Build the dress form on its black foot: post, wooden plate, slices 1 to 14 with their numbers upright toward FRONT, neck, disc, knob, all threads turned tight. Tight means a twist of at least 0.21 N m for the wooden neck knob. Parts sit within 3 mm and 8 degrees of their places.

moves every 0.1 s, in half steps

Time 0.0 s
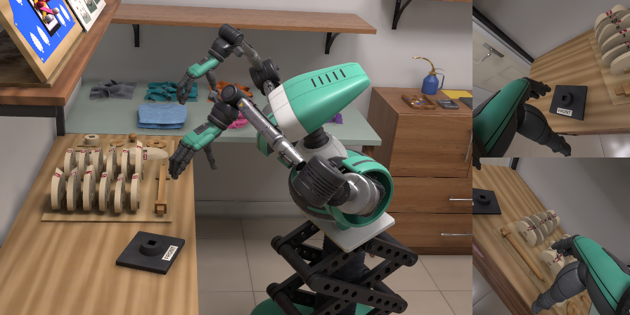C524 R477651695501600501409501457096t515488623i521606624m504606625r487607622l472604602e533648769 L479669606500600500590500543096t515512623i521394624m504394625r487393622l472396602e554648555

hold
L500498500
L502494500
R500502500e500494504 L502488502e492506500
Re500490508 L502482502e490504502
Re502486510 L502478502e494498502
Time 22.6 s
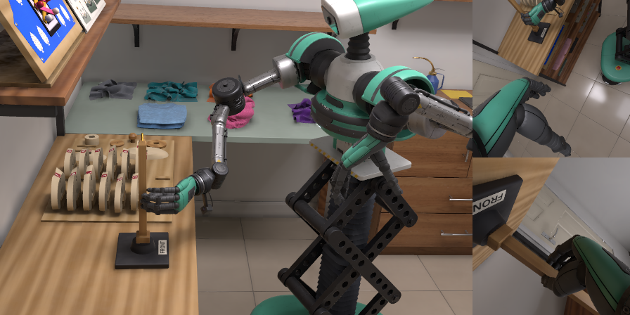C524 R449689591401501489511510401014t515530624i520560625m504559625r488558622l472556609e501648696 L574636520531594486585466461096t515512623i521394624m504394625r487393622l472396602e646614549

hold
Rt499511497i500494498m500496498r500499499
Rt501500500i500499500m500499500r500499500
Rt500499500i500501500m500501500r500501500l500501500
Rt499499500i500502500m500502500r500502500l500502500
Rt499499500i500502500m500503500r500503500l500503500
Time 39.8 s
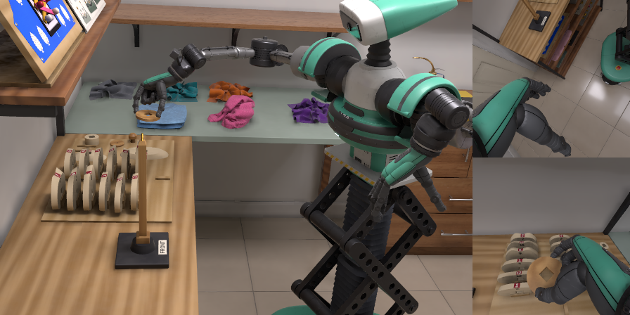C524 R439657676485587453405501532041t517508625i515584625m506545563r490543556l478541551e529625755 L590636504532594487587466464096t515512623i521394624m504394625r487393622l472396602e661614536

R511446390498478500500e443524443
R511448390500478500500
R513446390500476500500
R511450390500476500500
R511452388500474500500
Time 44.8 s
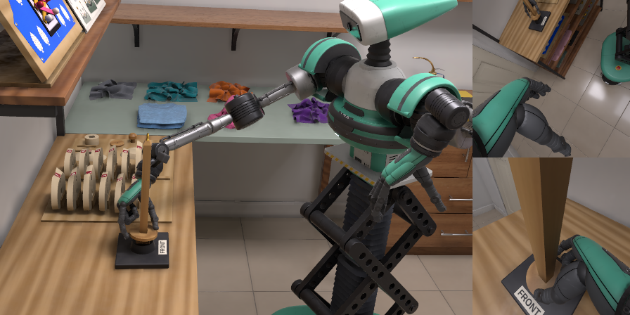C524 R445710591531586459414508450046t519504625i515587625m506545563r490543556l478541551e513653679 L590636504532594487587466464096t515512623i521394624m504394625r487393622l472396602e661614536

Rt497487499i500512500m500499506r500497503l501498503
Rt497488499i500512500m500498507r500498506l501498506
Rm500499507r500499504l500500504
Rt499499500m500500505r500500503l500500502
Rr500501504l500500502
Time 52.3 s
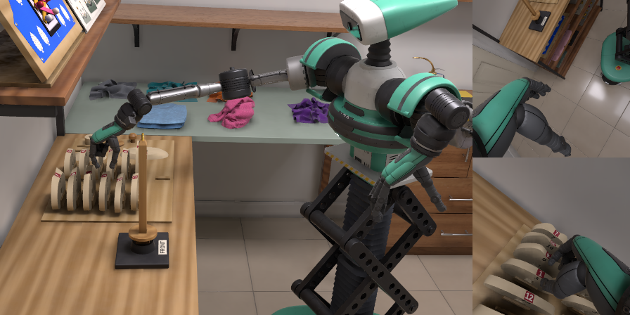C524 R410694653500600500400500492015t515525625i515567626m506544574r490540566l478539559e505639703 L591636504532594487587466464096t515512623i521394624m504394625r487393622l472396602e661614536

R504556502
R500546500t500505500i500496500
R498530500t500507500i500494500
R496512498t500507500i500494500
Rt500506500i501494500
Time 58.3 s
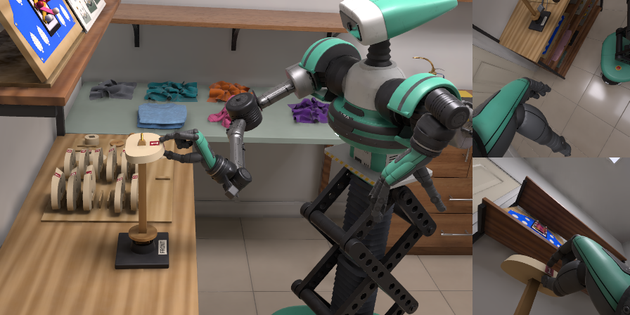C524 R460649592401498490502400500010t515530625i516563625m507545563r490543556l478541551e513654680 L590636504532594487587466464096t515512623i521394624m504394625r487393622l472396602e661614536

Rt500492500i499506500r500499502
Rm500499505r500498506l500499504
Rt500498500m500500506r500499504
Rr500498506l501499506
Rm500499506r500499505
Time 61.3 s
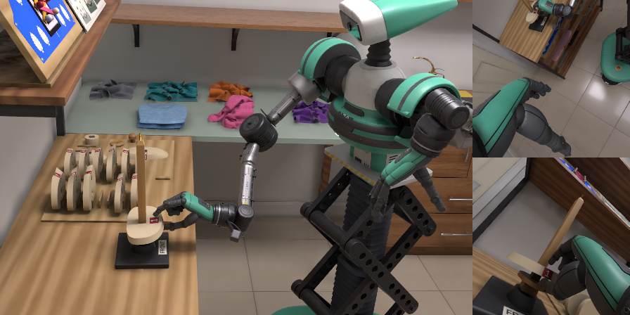C524 R460703593411545490455411495017t515525624i515569626m507543574r490540566l478539559e525669676 L590636504532594487587466464096t515512623i521394624m504394625r487393622l472396602e661614536

R534514504l501500500
R530514504
R518510502
hold
R502500500
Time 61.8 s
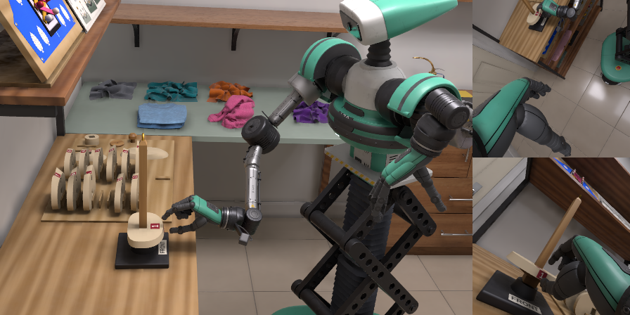C524 R465705594411545490455411495016t515525624i515569626m507543574r490540566l479539559e527671677 L590636504532594487587466464096t515512623i521394624m504394625r487393622l472396602e661614536

hold
hold
hold
R504488518500500496500
R506474536502500494500t500498501i500501500e473490550
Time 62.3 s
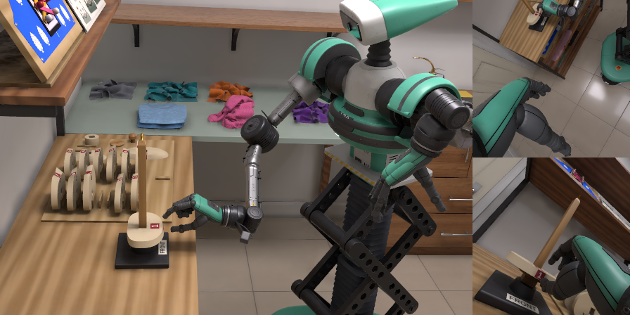C524 R466704595412546490454411495017t515525624i515569626m507543574r490540566l479539559e526671678 L590636504532594487587466464096t515512623i521394624m504394625r487393622l472396602e661614536

R499460558502500486500e461482579
R487452570502500480500t500499500e459476591
R471448580502502472500e461470601
R461450583504502466500e467462600
R453452581503500462500e473456594
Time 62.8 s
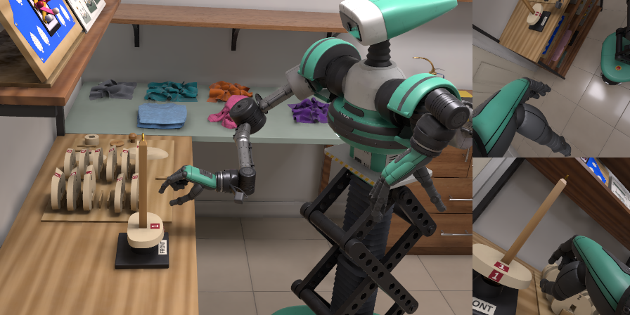C524 R461693614424565492435424494018t515523624i515570626m507544574r490540566l479539559e517665701 L590636504532594487587466464096t515512623i521394624m504394625r487393622l472396602e661614536

R449454579503500462500e479452584
R447458575505502462500e483452574
R447462571505502462500e487450564
R447468569503500460500
R447474569503500460500
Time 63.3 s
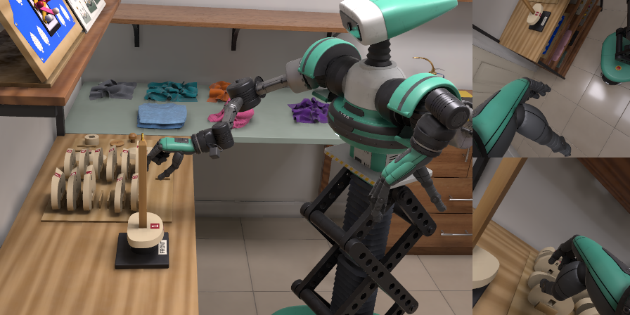C524 R449685632450586495414450492018t515523624i515570626m507544574r490540566l479539559e513653719 L590636504532594487587466464096t515512623i521394624m504394625r487393622l472396602e661614536

R449484567503502460500
R451494565503502462500
R451504563503500462500
R451512559503500462500
R455524555503500462500
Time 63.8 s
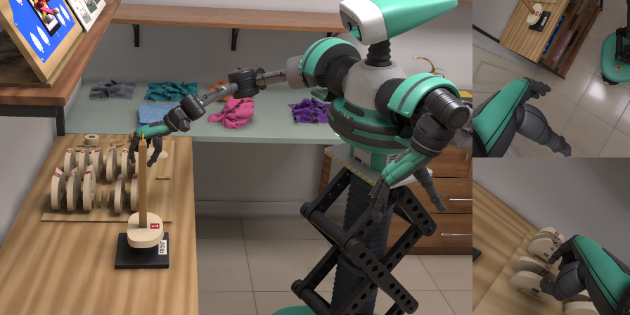C524 R438686648481598498402481492018t515523624i515570626m507544574r490540566l479539559e512645726 L591636504532594487587466464096t515512623i521394624m504394625r487393622l472396602e661614536

R461532549504502464500e492484494
R469534538504502470500
R478528526502500480500
R490518512500500490500
hold
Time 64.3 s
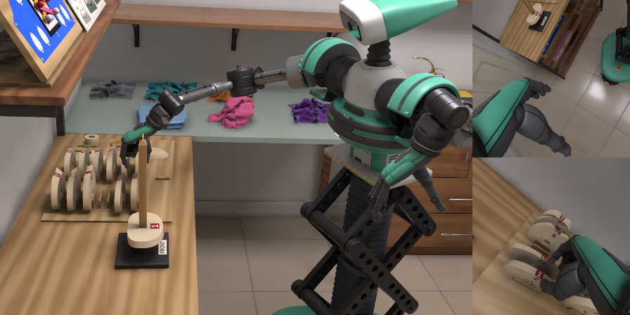C524 R432692655500600500400500492018t515523624i515570626m507544574r490540566l479539559e511643724 L590636504532594487587466464096t515512623i521394624m504394625r487393622l472396602e661614536

hold
hold
R500522502
R500544502
R502556500
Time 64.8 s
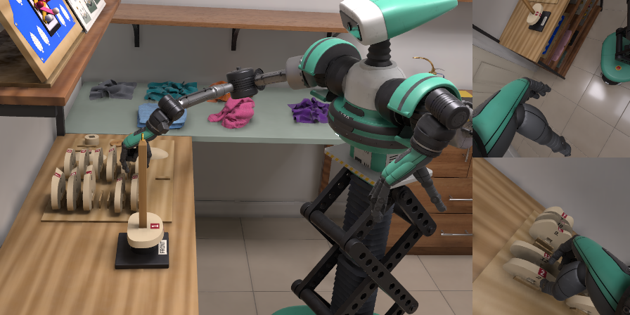C524 R432698655500600500400500492018t515523624i515570626m507544574r490540566l479539559e511645724 L590636504532594487587466464096t515512623i521394624m504394625r487393622l472396602e661614536

R502548498
R502530500
hold
hold
R500498500t500502500i500497500
Rt500504500i500494500
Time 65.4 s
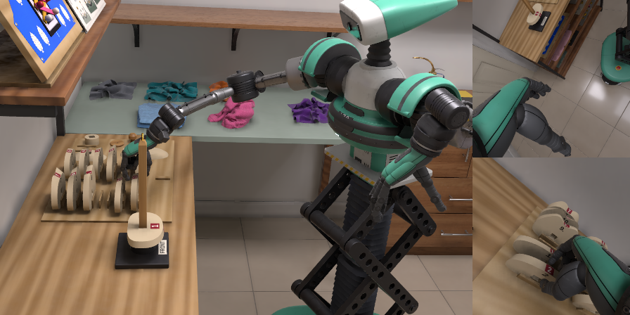C524 R433703655500600500400500492018t515524624i515570626m507544574r490540566l479539559e512647723 L591636504532594487587466464096t515512623i521394624m504394625r487393622l472396602e661614536

Rt500504500
Rt500504500i501494500
Rt500503500i501494500
Rt500503500i501494500
Rt499504500i500494500
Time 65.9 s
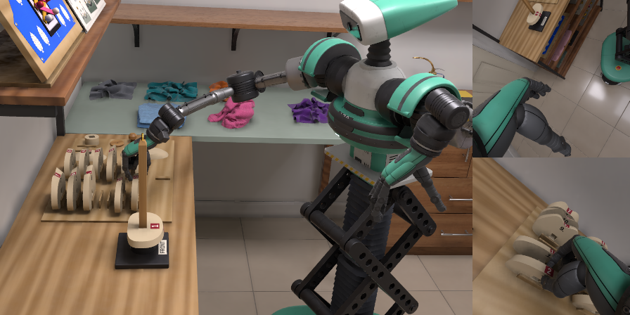C524 R433703655500600500400500492008t515529624i516560626m507544574r490540566l479539559e512647723 L590636504532594487587466464096t515512623i521394624m504394625r487393622l472396602e661614536

Ri500494500
Rt500502500i500496499
Rt501507498i502491497m500500498r500500498l500500499
Rt502513496i503487494m500500497r500500497l500500497
Rt501514495i502486494m500500497
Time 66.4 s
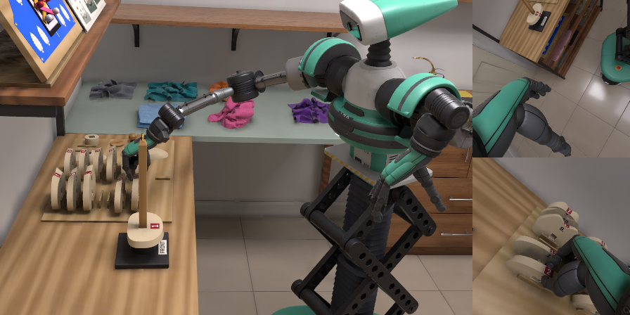C524 R433703655500600500400500492005t515530624i516558626m507544573r490540564l479539558e512647723 L590636504532594487587466464096t515512623i521394624m504394625r487393622l472396602e661614536

Rt501516495i502485494m500500497r500500497l501500497
Ri502485495m500500497r500500497
Rm500500497l501501498
Rm500500497r500500497l500500498
hold
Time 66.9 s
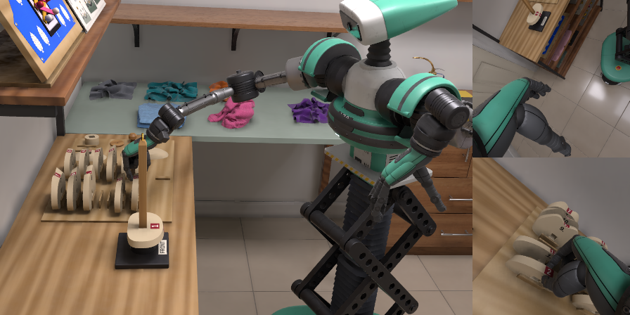C524 R433703655500600500400500492005t515531624i516557626m507544568r490540560l479540554e512647723 L590636504532594487587466464096t515512623i521394624m504394625r487393622l472396602e661614536

Rm500500497r500501497l500500498
R500486500
R502464500m500500497l500501498
R502436498500500502500m500500497r499501499
R506418498500500504500
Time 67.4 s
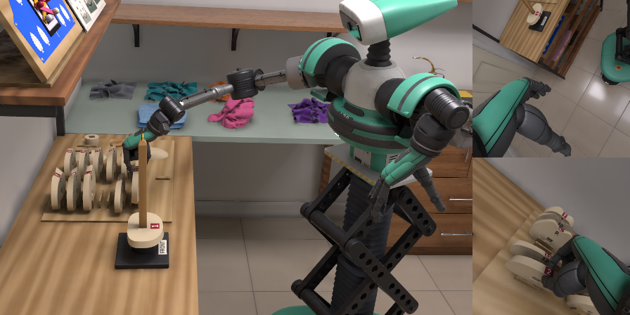C524 R433695655499600500400499492005t515531624i516557626m507544564r490541557l479541551e512645724 L590636504532594487587466464096t515512623i521394624m504394625r487393622l472396602e661614536

R510406494500500506500e494468514
R516402492500500510500t502515496m500501499r500501499l500501499
R524404486500500516500
R532402482498500524500
R542408475496498530500
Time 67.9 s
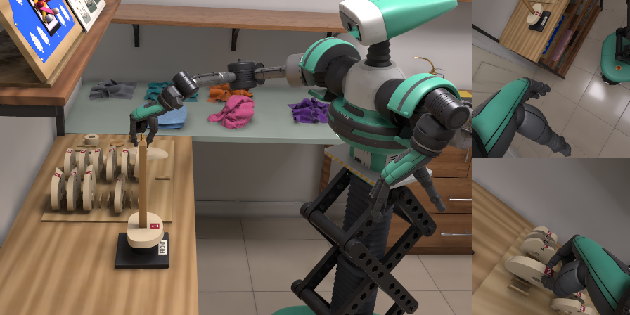C524 R438671652485599499401485492005t515531624i516557626m507545562r490542556l478542551e511639728 L590636504532594487587466464096t515512623i521394624m504394625r487393622l472396602e661614536

R550418471496498536500
R554432467497500538500
R554448465497500540500
R552460465497500540500
R548466463497498540500e498504492
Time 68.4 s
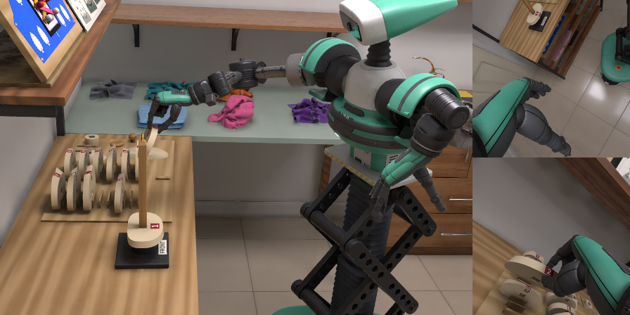C524 R449656643452588496412452493005t515531624i516557626m507545562r490542556l478542551e512639730 L590636504532594487587466464096t515512623i521394624m504394625r487393622l472396602e661614536

R543468461497498540500
R539466461497500540500
R537470459497500540500
R531470456497500540500
R525472454497498542500
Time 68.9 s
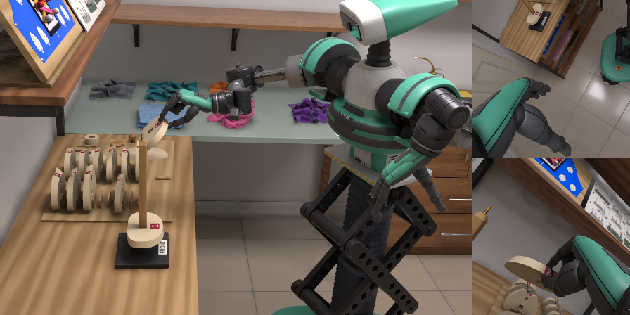C524 R457647633425566493434425494005t515531624i516557626m507545562r490542556l478542551e510642724 L590636504532594487587466464096t515512623i521394624m504394625r487393622l472396602e661614536

R521470454495500542500
R517472454495500542500
R515472450495500540500e489510452
R511472448497498540500
R507472448497498542500
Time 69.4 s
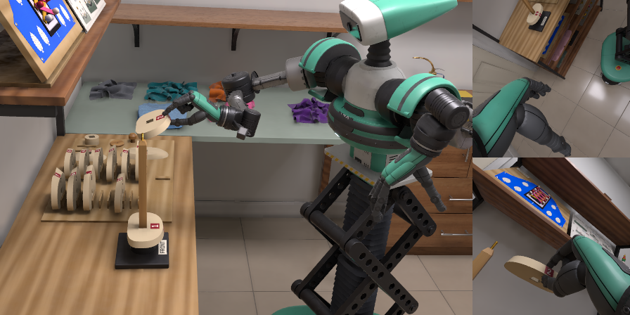C524 R460639620407536490464407496005t515531624i516557626m507545562r490542556l478542551e508646712 L590636504532594487587466464096t515512623i521394624m504394625r487393622l472396602e661614536

R503476444497500542500
R503478436495500540500
R501486420496500536500e499506418
R499498404496498530500e503504402
R497506404498498524500
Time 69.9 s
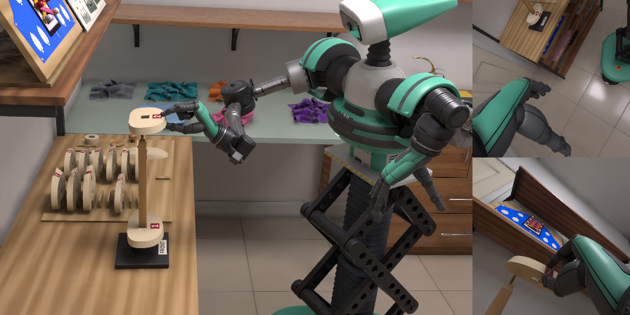C524 R460634601401505489495400500005t515531624i516557626m507545562r490542556l478542551e508648694 L590636504532594487587466464096t515512623i521394624m504394625r487393622l472396602e661614536

R497508422498498516500
R497504454
R500500482500500502500
R500500498500500500500
hold
